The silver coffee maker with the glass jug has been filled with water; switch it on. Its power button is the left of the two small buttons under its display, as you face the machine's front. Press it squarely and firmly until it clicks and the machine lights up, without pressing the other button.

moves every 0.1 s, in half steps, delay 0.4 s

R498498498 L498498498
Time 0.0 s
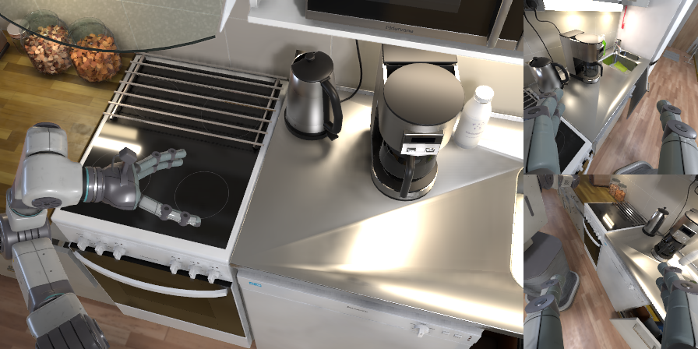C558 R553737289454560566566473571126t500425646i512574647m488574647e553769191 L450724387586546521528490405126t500575645i512426647m488426647e352776391

hold
Le518506509
Le527510514
Le529512515
Le529510513
Le533512515
Le535510514
Le537512514
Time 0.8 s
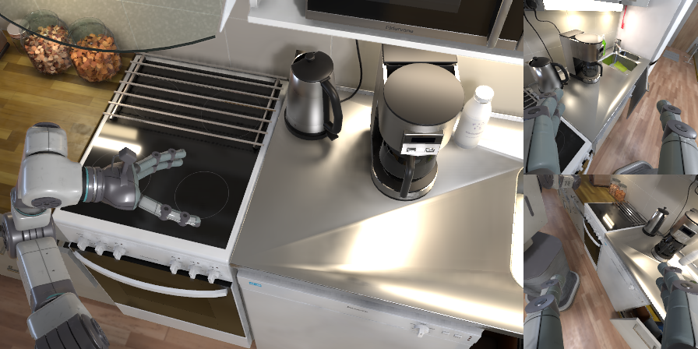C558 R552737289454560566566473571126t500425646i512574647m488574647e553769191 L450724387586546521528490405126t500575645i512426647m488426647e356778393

Le539512514
Le543514515
Le547512514
Le545510513
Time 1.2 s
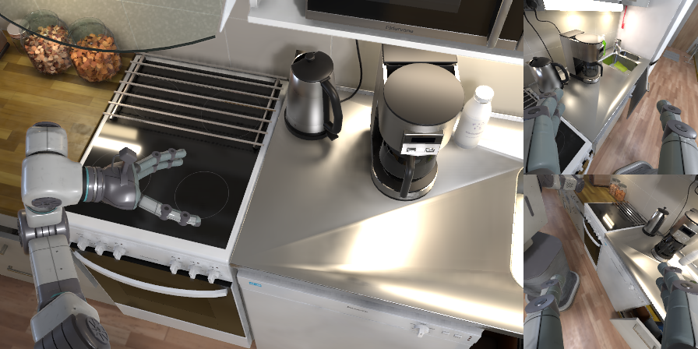C558 R552737289454560566566473571126t500425646i512574647m488574647e553769191 L450724387586546521528490405126t500575645i512426647m488426647e363780396

hold
hold
R497496496
hold
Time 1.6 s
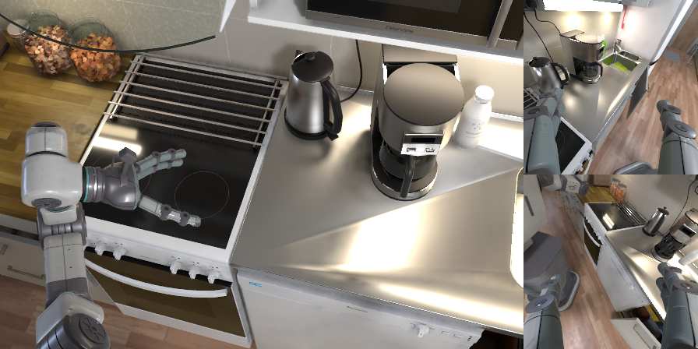C558 R553737289454560566566473571126t500425646i512574647m488574647e553769191 L450724387586546521528490405126t500575645i512426647m488426647e373783399

hold
L512504500t500498500i500502500m500502500e491502497
L527512502t500492500i500508500m500508500e483502493
L547522504t500488500i500512500m500512500e485506492
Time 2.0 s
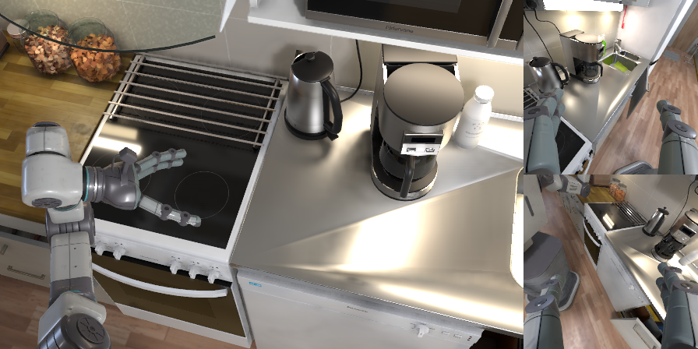C558 R552736288454560566566473571126t500425646i512574647m488574647e553769191 L450724387586546521528490405126t500575645i512426647m488426647e374783400

L562528508t500489500i500511500m500511500
L581536509t500492500i500511500m500511500
L593542509t500494500i500511500m500511500
L599544510502496500500t500495500i500511500m500511500
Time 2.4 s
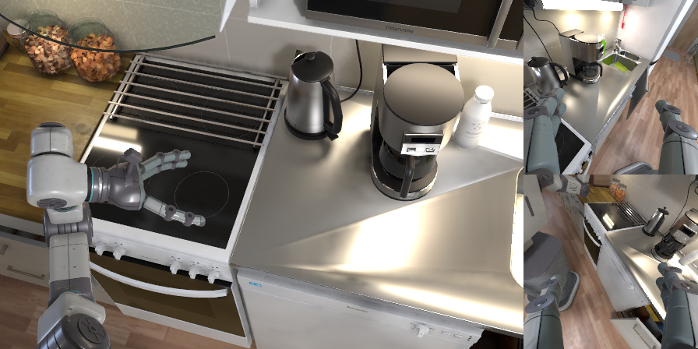C558 R553736289454560566566473571126t500425646i512574647m488574647e553769191 L454726387586546521528490405121t500570646i512432647m488432647e371783399

L599544511502494498500t500494500i500511500m500511500e500470510
L598542516502490498500t500493500i500511500m500511500e507460515
L597540522502486498500t500492500i500511500m500511500e534466521
L596538528504480499500t500491500i500511500m500511500e567488523
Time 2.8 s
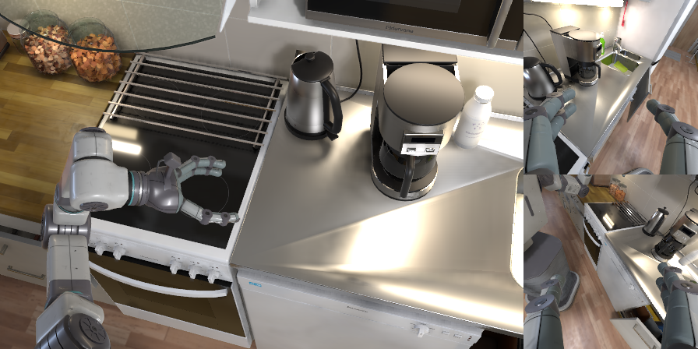C558 R553737289454560566566473571126t500425646i512574647m488574647e553769191 L471734389586546521529490405095t500559646i512446647m488446647e370782399

L596540530504478499500t500491500i500512500m500512500e597516520
L598536530504476499500t500491500i500512500m500512500
L600536528504474499500t500492500i500512500m500512500
L602534525504472499500t500490500i500513500m500513500
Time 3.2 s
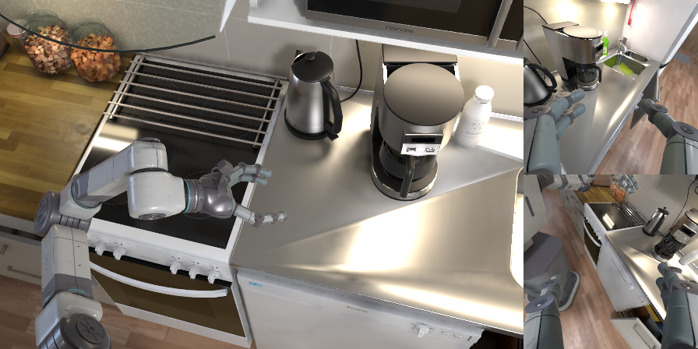C558 R552736288454560566566473571126t500425646i512574647m488574647e553769191 L492744394584546529537491408074t500550646i512459647m488459647e377776403

L601534523504470499500t500488500i500513500m500513500
L601534523506466499500t500488500i500512500m500512500
L601530521506464499500t500494499i500506499m500506499
L597528520506464499500t500493499i500506499m500506499e609482475
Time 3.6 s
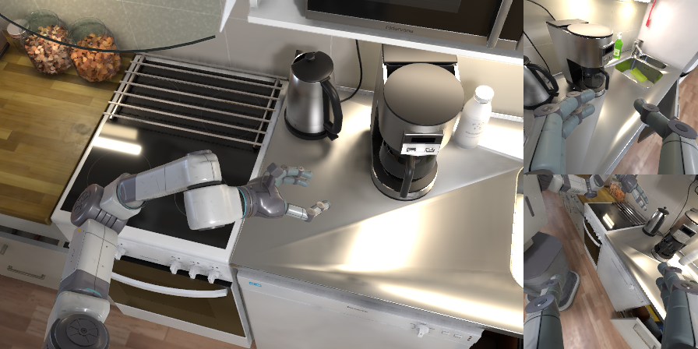C558 R553737289454560565566473571126t500425646i512574647m488574647e553770191 L513752401577545544552493415049t500539646i512473647m488473647e400780404

L594528518506462499500t500494500i500506500m500506500e602452481
L581524521506460499500t500495500e589422485
L571522522506460499500t500495500i500505500m500505500e586406479
L557512527506460499500t500495500i500506500m500506500e580408470
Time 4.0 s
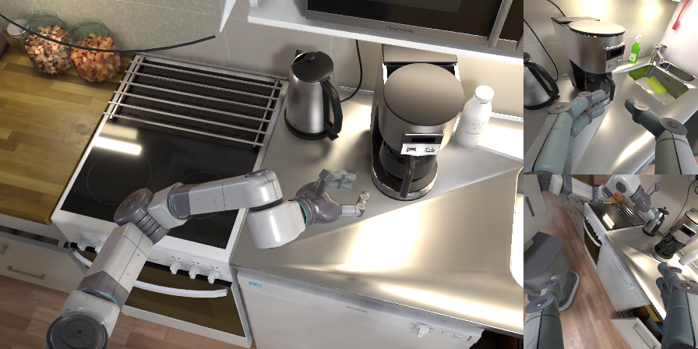C558 R553736288454560566566473571126t500425646i512574647m488574647e553769191 L535760406564544563571496430025t500528646i512486647m488486647e424781400

L547512528504462499500t500495500e580422460
L534510531504466499500t500495500e570444458
L528508534504470499500t500495500e563458455
L526508534504478499500t500495500e553474456
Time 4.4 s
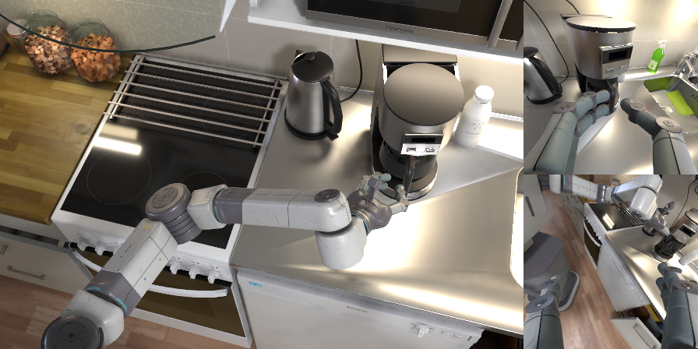C558 R553736288454560566566473571126t500425646i512574647m488574647e553769191 L553767412541540582590499455011t500520646i512492647m488492647e441763396

L528508532502484500500t500495500e548484457
L522506525t500495500e535490468
L517504517t500495500e523492478
Lt500495500
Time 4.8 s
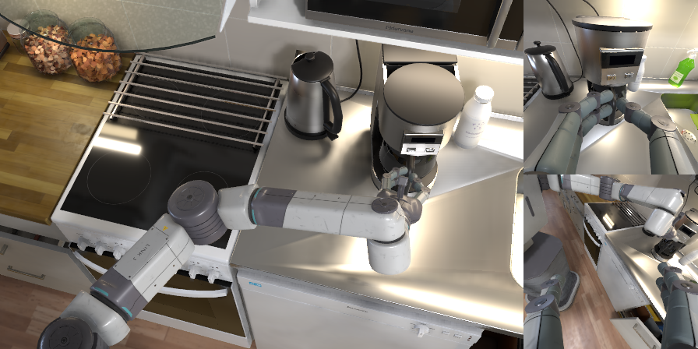C558 R553736288454560566566473571126t500425646i512574647m488574647e553769191 L560769419522538590597500476002t500514646i512495647m488495647e454753387

L498498502t500497499i500503499m500503499
Lt500490495i500509496m500509496
L496498501t500483490i500515492m500515492
Lt500480488i500516491m500516491
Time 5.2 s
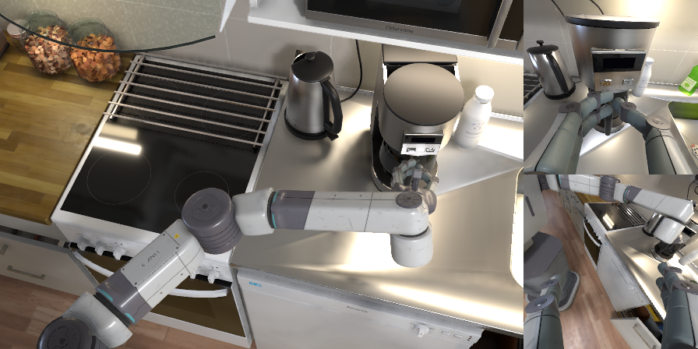C558 R553736288454560566566473571126t500425646i512574647m488574647e553769191 L564771423519538591598500479000t500509646i512495647m488495647e458751383

Lt500487493i500510495m500510495
L494496501t500494497i500505498m500505498
L492494501t500501500i500499500m500499500
Lt500502500i500498500m500498500
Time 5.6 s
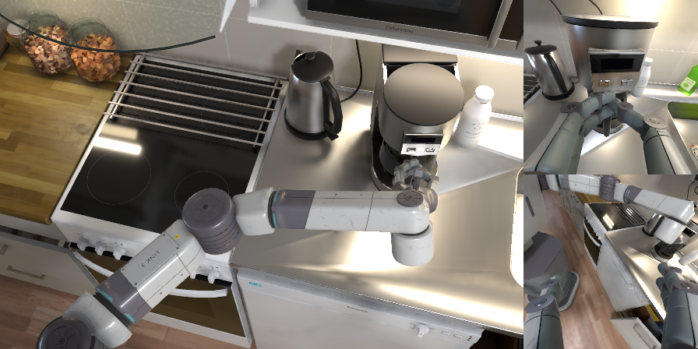C558 R553737288454560566566473571126t500425646i512574647m488574647e553769191 L564771423519538591598500479000t500504643i512499645m488499645e458751383

Li500499500m500499500
hold
hold
L496498501
L495500505
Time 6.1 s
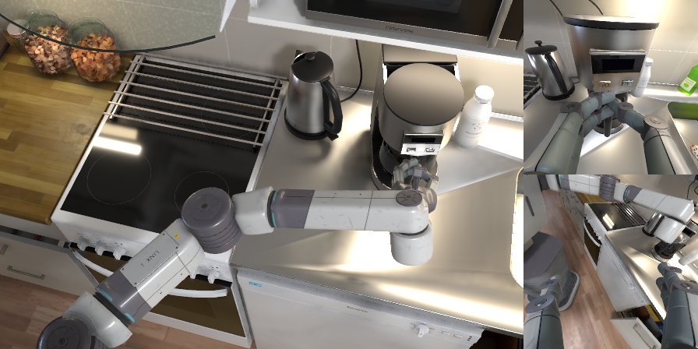C558 R553737288454560566566473571126t500425646i512574647m488574647e553769191 L564770423519538591598500479000t500506644i512497646m488497646e458751384

L493502509500502500500e500492500
L492502512e496488503
L494500511500502500500i500501500m500501500e498488500
L494500511500502500500t500499500e498492500
L494498511e502492498
L496500511e501492496
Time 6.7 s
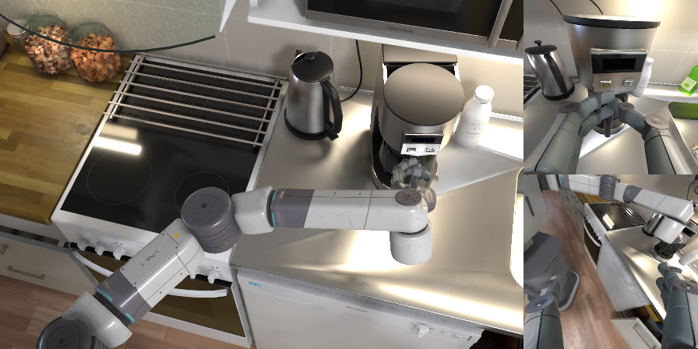C558 R553737288454560566566473571126t500425646i512574647m488574647e553769191 L563771425520537591598500478000t500506644i512497646m488497646e457750385

L498500513500502498500t500499500e505490495
L496500513e504492497
L496500511e505494495
L498500511e507494493
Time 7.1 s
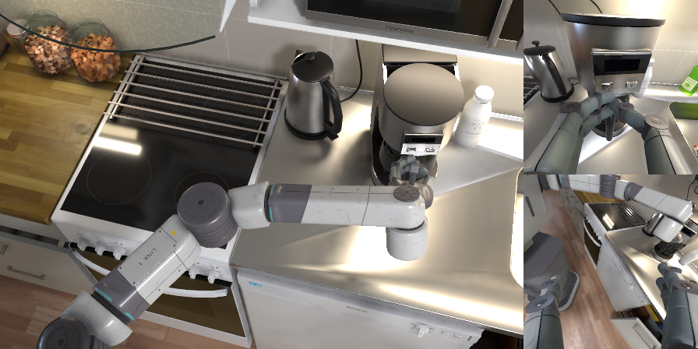C558 R553736288454560566566473571126t500425646i512574647m488574647e553769191 L563772427521537590597501477000t500506644i512498646m488498646e456748385

L498496511e507492493
L496500511e507498495
L496500511e509494492
L496500513e507494493
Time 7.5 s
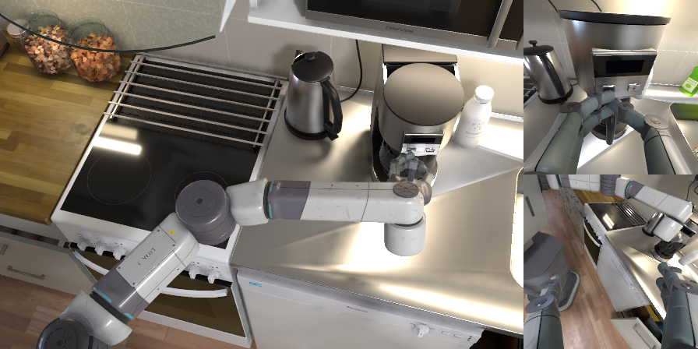C558 R553736288454560566566473571126t500425646i512574647m488574647e553769191 L563772430522537590597500477000t500506644i512497646m488497646e455745385

L497500517e507494493
L495500521e509496492
L496498503e505504495
hold
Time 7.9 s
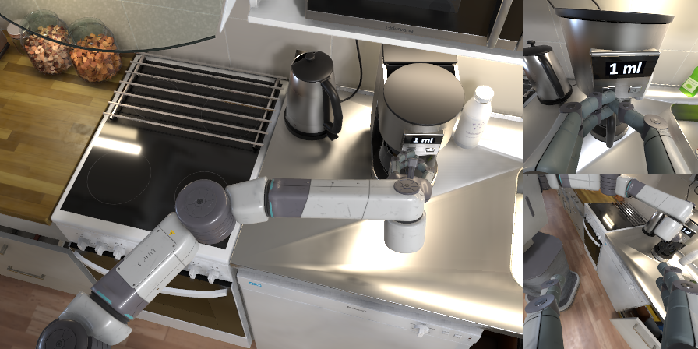C558 R553736288454560566566473571126t500425646i512574647m488574647e553769191 L563773431522537590597500476000t500506644i512499645m488497646e456743385

hold
R496496499 Lt500499500
hold
L495496505
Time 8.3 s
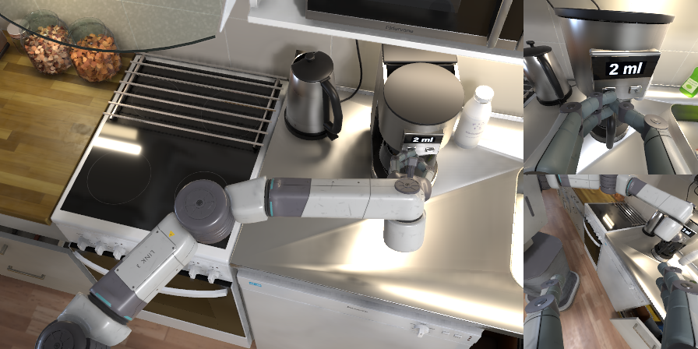C558 R553736288454560566566473571126t500425646i512574647m488574647e553769191 L564773430522537590597500476000t500506644i512499645m488498646e456743384

R496498501 L494496503
L493492493i500499501e507492493
L492490479t500500499i500498501e508480488
L494486454t500513505i500485506m500487505
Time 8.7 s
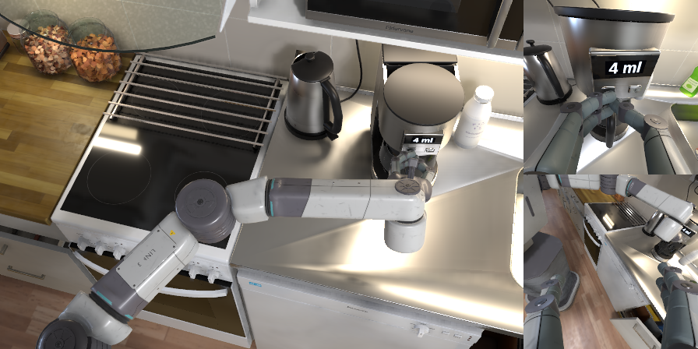C558 R553737288454560566566473571126t500425646i512574647m488574647e553769191 L564773431522537590597500476000t500507645i512499645m488498646e456743384

L493482436t500545508i500458508m500459508
L493480422t500558503i500437502m500443504
R496496501 L492480416t500553495i500445495m500446496
L493482422t500530493i500466492m500463492e520474472
